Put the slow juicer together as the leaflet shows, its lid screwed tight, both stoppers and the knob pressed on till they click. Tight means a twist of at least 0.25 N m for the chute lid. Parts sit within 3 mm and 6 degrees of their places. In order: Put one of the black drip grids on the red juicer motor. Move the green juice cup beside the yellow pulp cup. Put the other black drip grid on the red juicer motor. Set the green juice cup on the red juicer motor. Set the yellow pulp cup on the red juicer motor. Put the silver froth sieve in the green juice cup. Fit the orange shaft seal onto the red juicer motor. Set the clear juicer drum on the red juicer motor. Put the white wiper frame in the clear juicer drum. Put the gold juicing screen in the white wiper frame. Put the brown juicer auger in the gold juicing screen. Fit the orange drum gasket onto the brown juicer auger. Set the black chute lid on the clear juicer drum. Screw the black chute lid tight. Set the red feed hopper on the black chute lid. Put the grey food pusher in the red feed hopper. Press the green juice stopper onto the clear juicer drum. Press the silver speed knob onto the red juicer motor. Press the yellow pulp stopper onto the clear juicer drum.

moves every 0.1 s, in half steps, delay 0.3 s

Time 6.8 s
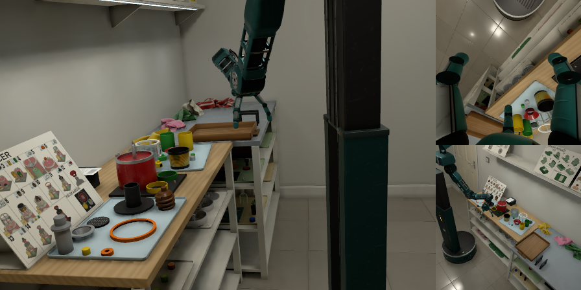C515 R520582639500600500400500503148t500416653i573542653m427542653e520536577

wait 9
R500498502500498500500
R498494512500490500500t500506500i495497500m505497500
R493488525500478500500t500512500i490494500m510494500
R488480545500466500500t500511500i490494500m510494500
R485474558500456500500t500509500i491495500m509495500
R486472563500454500500t500506500i491495500m509495500
R487474557502456500500t500505500i491495500m509495500
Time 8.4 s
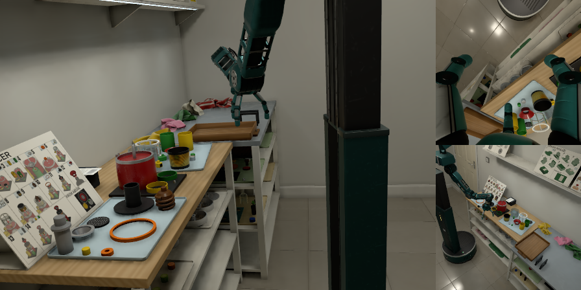C515 R519580643500600500400500491134t500425653i565538653m435538653e520535578

R490480543502464500500t500505500i491495500m509495500
R493486529502476500500t500507500i491495500m509495500
R495492513502488500500t500508500i491495500m509495500
R499496504t500508500i490494500m510494500
Rt500508499i490494499m510494499
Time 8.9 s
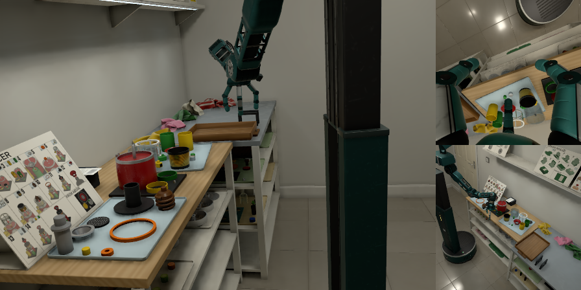C515 R516574657500600499411500455108t500435653i552530653m448530653e518527586

Rt500508500i490494495m510494495
Rt500508500i496497499m504497499
Rt500509500i496498496m504498496
Rt500509496i499500499m501500499
Rt500507499i489494495m511494495
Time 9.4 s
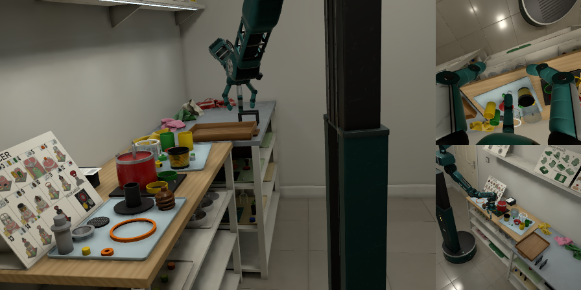C515 R515573658500600500412500452076t500447653i537521650m463521650e517527587

Rt500501501i500500499m500500499
Rt500503499i499499500m501499500
Rt500512496i492495497m508495497 B501500505
Rt500501497i502501500m498501500 B502500513
Rt500501500i498499499m502499499 B503500523
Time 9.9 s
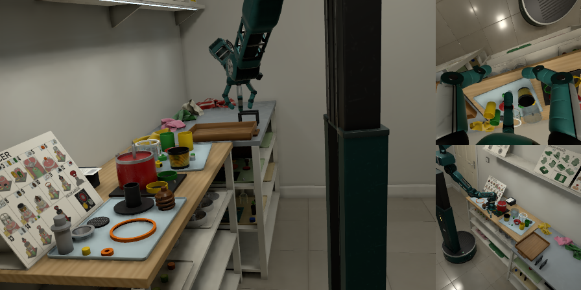C515 R515573658500600500412500452062t500457652i532518647m468518647e518527587

R496500499t500495499i507504501m493504501 B505500532
B506500540
B507500548
R498500498 B508500555
B510501561
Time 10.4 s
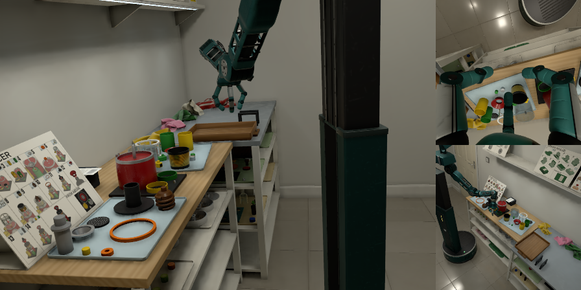C515 R504573655500600500416500445059t500460648i532519647m468519647e512527585

B510501567
B511501572
R498498498 B511501575
B512501579
B512501581
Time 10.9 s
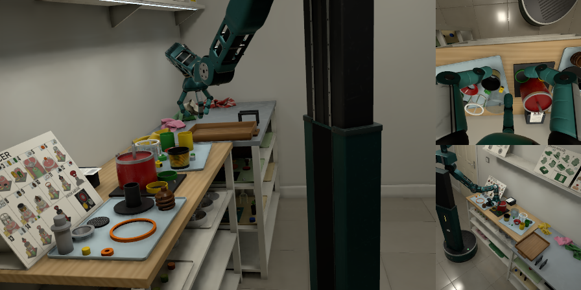C515 R471573639500600500431500428064t500459648i535520647m465520647e496527574

B513501581
B513501581
B512501579
R500500500 B511501577
B511501574
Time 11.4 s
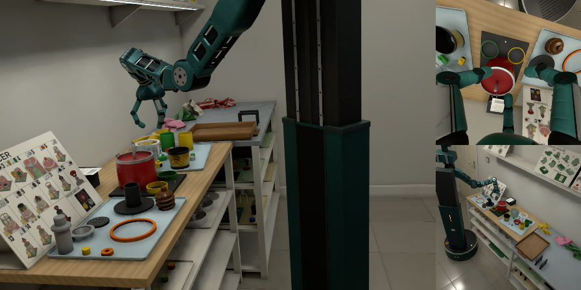C515 R434573608500600500456500410064t500459647i535520647m465520647e478527553

B511501569
B510501563
B509501557
B507501550
B506501543
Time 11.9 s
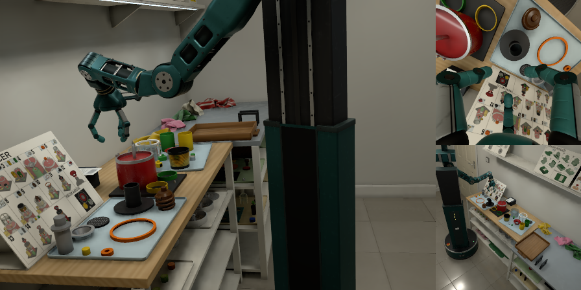C515 R410573571500600500482500402064t500459647i535520647m465520647e467527530

B505500534
R502500502 B504500526
R502500502 B503500517
R501500504 B501500508
hold
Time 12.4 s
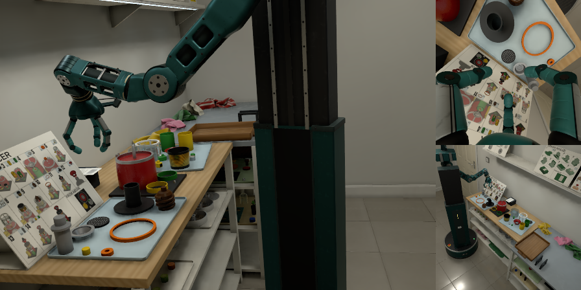C515 R401573546500600500499500400064t500459647i535520647m465520647e464527514

hold
hold
hold
hold
hold
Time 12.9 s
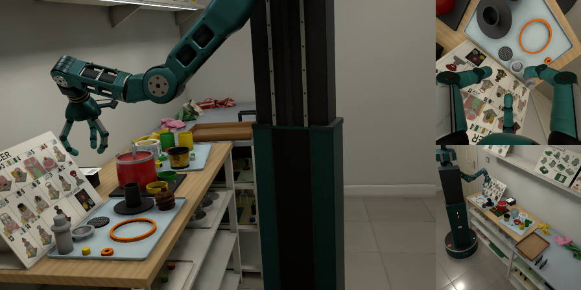C515 R400573543500600500501500400064t500459647i535520647m465520647e464527511

R500504500
R500514500e500514500
R502528500e500530500
R500538500e500540500
R500546500e500542500
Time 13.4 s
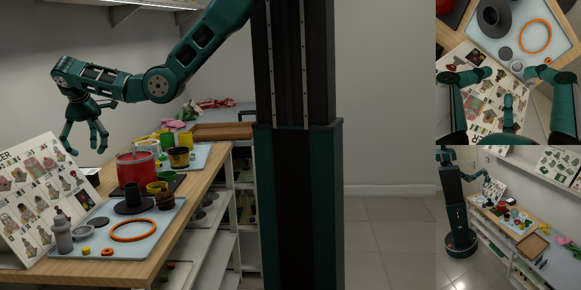C515 R400574543500600500501500400064t500459647i535520647m465520647e464527512

R500552500e502542500
R500548500e502540500
R500538500e500540500
R500536500e500540500
R500540500e500540500
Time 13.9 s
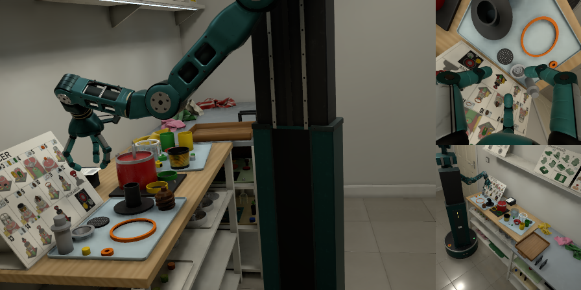C515 R400586543500600500501500400064t500459647i535520647m465520647e464537512

R500538500e500540500
R500538500e500542500
R500542500e500542500
R500544500e500542500
R500540500e500542500
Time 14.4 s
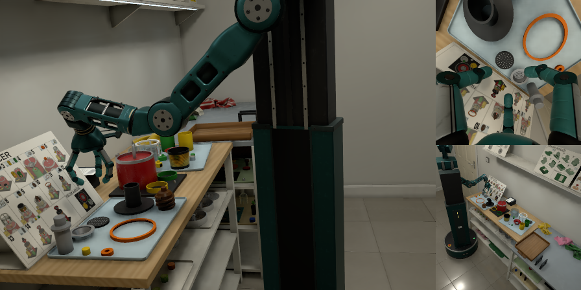C515 R400596543500600500501500400064t500459647i535520647m465520647e464548512

R500542500e500544500
R500542500e500544500
R502542498e500544500
R500538498e500542500
R500532500e498540500
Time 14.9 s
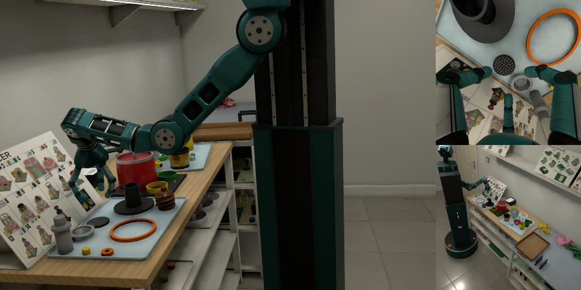C515 R400608543500600500501500400064t500459647i535520647m465520647e464559512

R500518500e498528500
hold
R500500500
hold
hold
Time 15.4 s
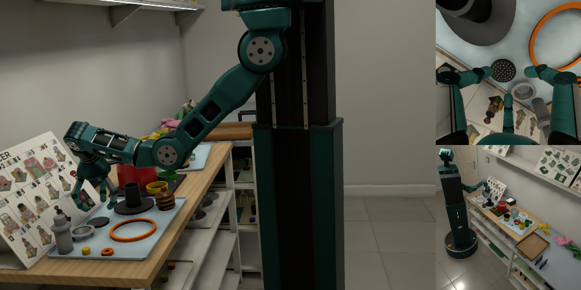C515 R400616543500600500501500400064t500459647i535520647m465520647e464570512

R498502500
R489496502500494500500
R479494506500490500500
R480512507500492500500
R485532503500494500500
R492536501500498500500
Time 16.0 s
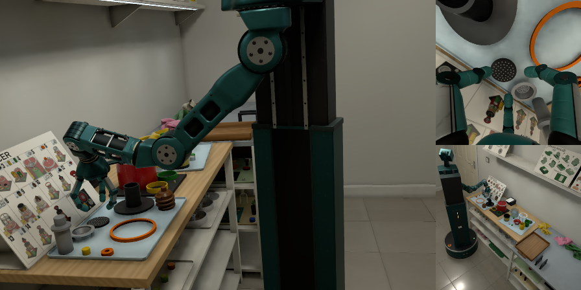C515 R399616543500600500503500400064t500459647i535520647m465520647e463569512

R498530500500502500500
R502516500
hold
R500500500
hold
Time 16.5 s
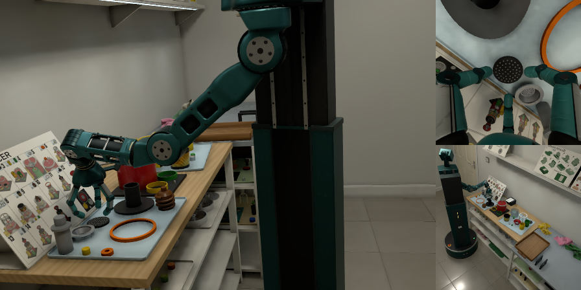C515 R396622544500600500507500400064t500459647i535520647m465520647e461567512

R500502500
R502514500500502500500
R504526503
R502526502
R500522502
R500520500
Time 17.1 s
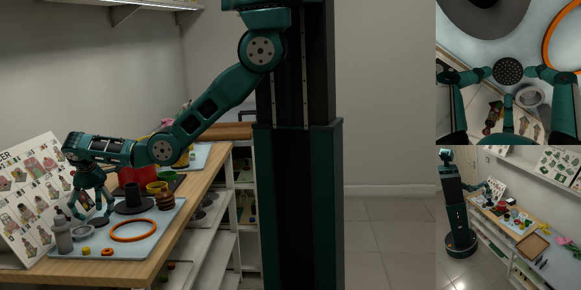C515 R396624544500600500506500400064t500459647i535520647m465520647e461567512

R500516500
R500508500
hold
Rm500500501
Ri500500501
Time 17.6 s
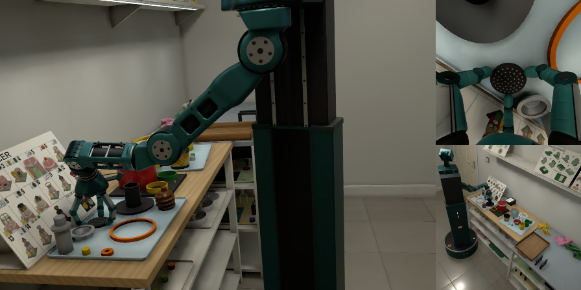C515 R396630545500600500505500400065t500459647i535520647m465520647e461567513

Rt500505498i494496499m506497499
Rt500516494i481489493m518490493
Rt500525489i470483485m529483485
Rt500522491i473484487m527485487
Rt500513496i480488492m520489492
Rt500514494i480488491m520488491
Rt500515494i479488491m521488491
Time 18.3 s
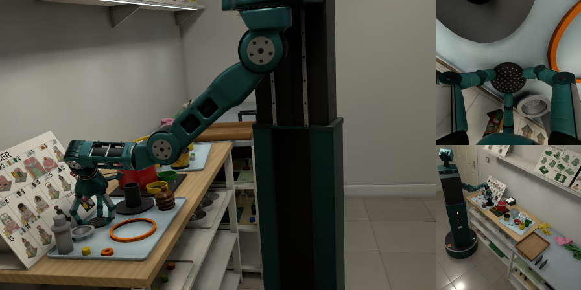C515 R396629545500600500505500400053t500467644i531518645m469518645e461567513

Rt500516493i478487490m522487490
R502508498t500517493i477487489m523487489
R502506498t500518492i476486488
R502504498t500519492m524486488
Rt500520491i475485487m525485487
R502502498i474485486m526485486
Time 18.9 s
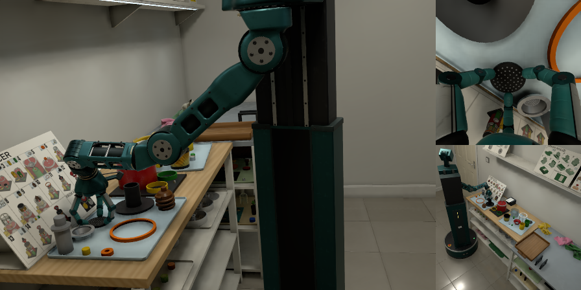C515 R396629545500600501505501400054t500465645i531518646m469518646e461567512

R502500498t500521490i473484486m527484486
R502498500t500522490i472484485m527484485
R500496500
R500492500
R500486500
R502486500t500522489m528483485
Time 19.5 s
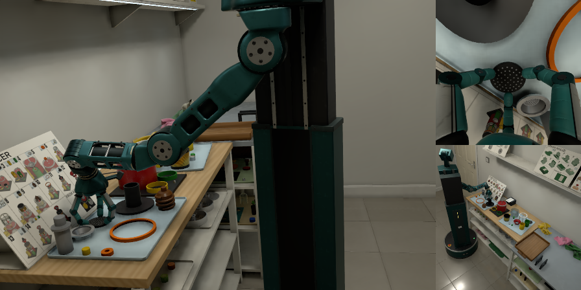C515 R396629545500600500505500400054t500465645i531518646m469518646e461567512

R502486500
R500486500
hold
Ri472483485m527483484
hold
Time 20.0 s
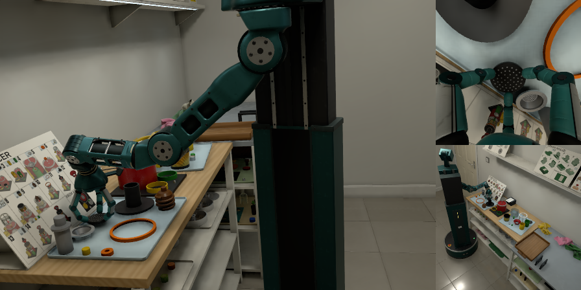C515 R396625545500600500505500400054t500465646i531518646m469518646e462567513

Rm527483484
R500496500t500521490i474484486m525484486
R507480497500496500500t500518491i478486488m522486488
R515460495500490500500t500516493i480487490m520487490
R524436492500484500500t500514493i482488491m518488491
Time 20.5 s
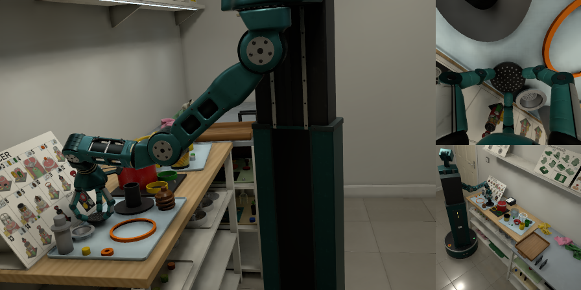C515 R396625545500600500505500400054t500465646i531518646m469518646e461567512

R528418491500480500500t500513494i483489492m516488492
R530412489500478500500t500512495i484489493m515489493
R528418489500478498500i485489493m515489493
R522436492498484498500t500511495i486490493m514490493
R515456495498488500500i486490494m514490494
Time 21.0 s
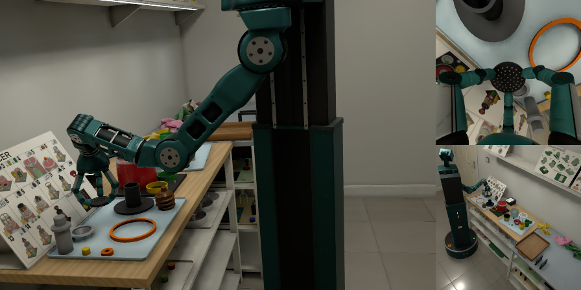C515 R402609543500600500518500402054t500465645i531518646m469518646e466572512

R508478499i486490494m513490494
R502494500500498498500i487490494m513490494
Rt500511496i487490494m513490494
Ri487490494m513490494
Ri487490494m513490494
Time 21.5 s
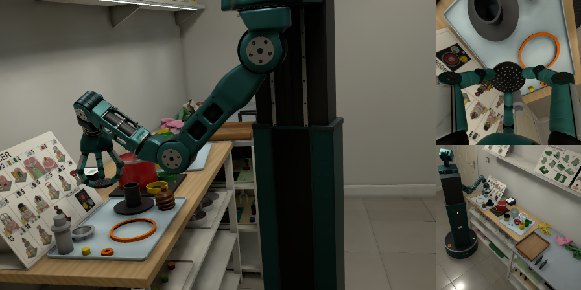C515 R406596541500600500530500404054t500465645i531518646m469518646e467573512

Ri487490494m512490494 B495500501
Ri487490494m512490494 B487500502
Ri487490494m512490494 B477500503
Ri487490494m512490494 B468500504
Ri488490494m512489494 B460500505
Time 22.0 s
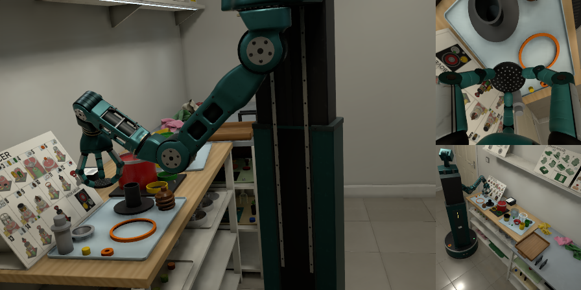C515 R406597542500600500530500405054t500465645i531518646m469518646e467572512

R504498503i488490494m512489494 B453500506
Ri488490494m512489494 B446500506
Ri488490494m512489494 B440500507
Ri488489494m512489494 B436499508
Ri488489494m512489494 B434499509
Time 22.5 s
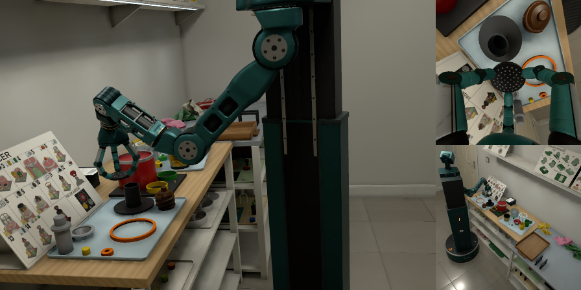C515 R416596558500600500531500405054t500465645i531518646m469518646e476572527

Ri488489494m512489494 B431499507
Ri488489494m512489494 B431500506
Ri488489494m512489494 B432500507
Ri488489494m512489494 B434499508
Ri488489494m512489494 B437499508
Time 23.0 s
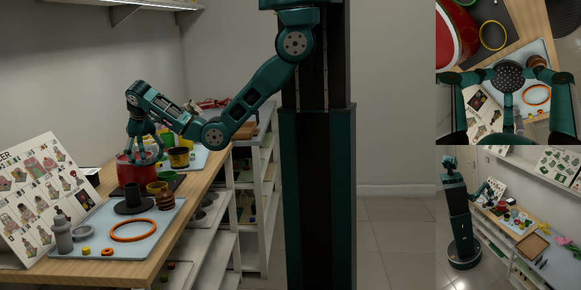C515 R433596586500600500534500406054t500465645i531518646m469518646e492572556

Ri488489494m512489494 B442500506
Ri488489494m512489494 B448500505
Ri488489494m512489494 B455500506
Ri488489494m511489494 B462500505
Ri488489494m511489494 B471500503
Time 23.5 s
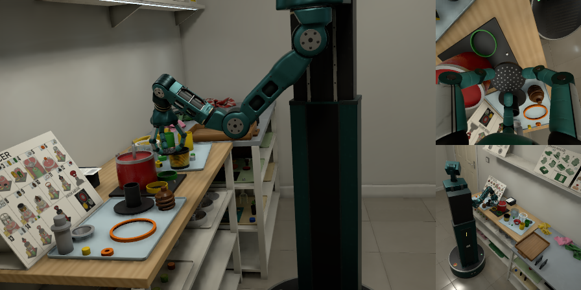C515 R447596614500600500536500407054t500465645i531518646m469518646e508572586

Ri488489494m511488494 B480500502
Ri488489494m511488494 B490500501
Ri488489494m511488494
Ri489489494m511488494
Ri489489494m511488494
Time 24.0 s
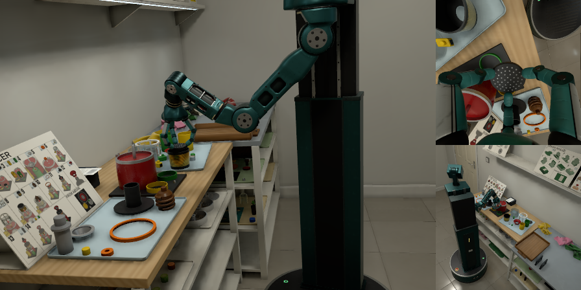C515 R454596627500600500538500407054t500465645i531518646m469518646e517572602

Ri489489494m511488494
Ri489489494m511488494
Rt500511495i489489494m511488494
Ri489489494m511488494
Ri489489494m511488494
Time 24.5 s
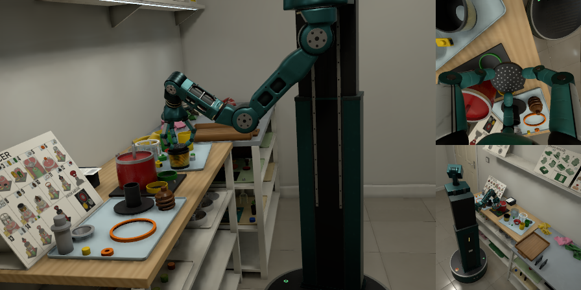C515 R454596627500600500538500407054t500465645i531518646m469518646e517572602

Ri489489494m511488494
Ri489489495m511488495
R493508505500496500500i489489495m511488495
R476522510500486500500i489489494m511488494
R461540515500476500500i489489495m511488494
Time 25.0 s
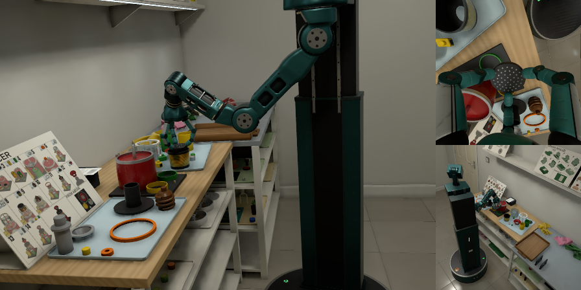C515 R454596627500600500538500407054t500465645i531518646m469518646e517572602

R447558521500466502500t500512495i489489495m511488494
R448570519500462502500i489489495m511488494
R457576514500466502500i489489495m511488494
R470570507500474502500i489489495m511488494
R486554501501486504500i489489495m511488494
